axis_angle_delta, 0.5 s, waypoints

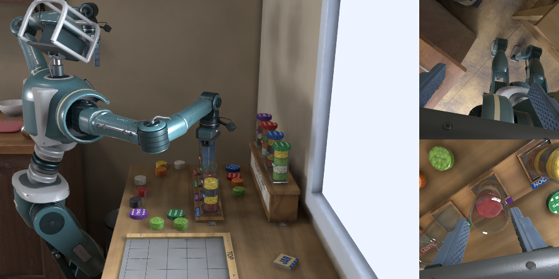R 424 -395 155, 1 0 -100, -75 -66 -1, 56. L 240 258 414, 0 0 -100, 0 -100 0, 110. Base. Camera -446 -1796 761, 50 81 -31, 85 -52 2

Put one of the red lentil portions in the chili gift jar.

right position: -4.0 -5.4 2.7; rotation: -0.22 0.10 -0.97 7.5
